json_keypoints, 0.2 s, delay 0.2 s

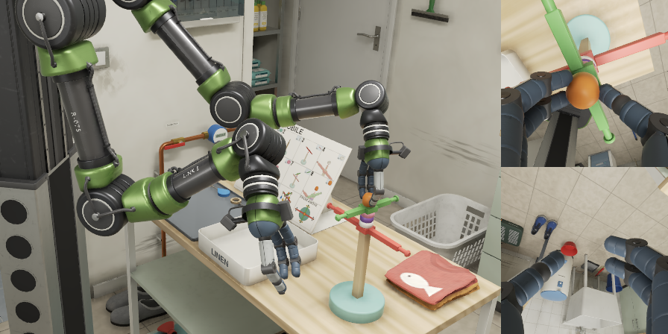R 513 -376 377, 35 -15 -92, 19 98 -9, 38, tips 0 -28 145, 12 27 147, -12 27 146. L 688 80 324, 0 2 -100, 26 -97 -2, 24, tips 0 21 145, 12 -20 146, -12 -21 146. Base. Camera 549 -1253 964, -11 91 -40, 99 13 3
{"right": {"points": [471.3, -358.2, 487.6, 507.6, -404.9, 379.1, 518.8, -347.8, 374.0], "thumb": [0.0, -28.3, 145.4], "index": [11.5, 27.2, 146.6], "middle": [-11.5, 27.2, 146.5]}, "left": {"points": [688.0, 78.3, 443.9, 693.5, 59.1, 323.6, 682.3, 101.5, 324.3], "thumb": [0.0, 20.9, 144.7], "index": [11.5, -19.6, 146.0], "middle": [-11.5, -20.6, 146.4]}, "base": [0.0, 0.0, 0.000]}

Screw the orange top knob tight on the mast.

{"right": {"points": [471.6, -358.6, 487.3, 507.9, -405.3, 378.9, 519.0, -348.2, 373.8], "thumb": [0.0, -28.4, 145.4], "index": [11.5, 26.5, 146.5], "middle": [-11.5, 27.4, 146.5]}, "left": {"points": [686.9, 78.2, 444.9, 678.7, 67.2, 324.8, 695.4, 91.0, 325.0], "thumb": [0.0, 14.9, 143.8], "index": [11.5, -15.5, 145.0], "middle": [-11.5, -15.6, 145.4]}, "base": [0.1, -0.1, 0.000]}
